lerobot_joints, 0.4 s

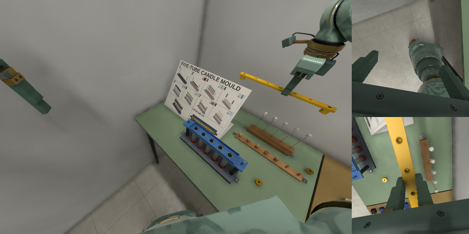R joints 95 80 -66 101 152 -147 50, 402 -478 1132, 0 -2 -100, 51 -86 2, 19. L joints 140 60 -106 114 164 -127 99, 384 287 1204, 0 1 -100, 0 -100 -1, 110. Torso joints 343. Base. Camera 142 -16 1378, 66 -14 -74, -21 -98 0
{"right_j1.pos": 94.6, "right_j2.pos": 80.0, "right_j3.pos": -65.9, "right_j4.pos": 100.8, "right_j5.pos": 151.7, "right_j6.pos": -146.7, "right_j7.pos": 49.6, "right_grip.pos": 18, "left_j1.pos": 140.1, "left_j2.pos": 59.8, "left_j3.pos": -105.9, "left_j4.pos": 114.0, "left_j5.pos": 163.6, "left_j6.pos": -127.3, "left_j7.pos": 99.4, "left_grip.pos": 100, "t1.pos": 342.8, "forward.pos": 0.0, "left.pos": 0.0, "turn_left.pos": 0.0}

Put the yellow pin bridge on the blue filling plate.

{"right_j1.pos": 103.3, "right_j2.pos": 75.7, "right_j3.pos": -73.8, "right_j4.pos": 116.1, "right_j5.pos": 157.1, "right_j6.pos": -142.0, "right_j7.pos": 67.5, "right_grip.pos": 13, "left_j1.pos": 140.1, "left_j2.pos": 59.8, "left_j3.pos": -105.9, "left_j4.pos": 114.1, "left_j5.pos": 163.5, "left_j6.pos": -127.3, "left_j7.pos": 99.4, "left_grip.pos": 100, "t1.pos": 343.0, "forward.pos": 0.0, "left.pos": 0.1, "turn_left.pos": 0.0}
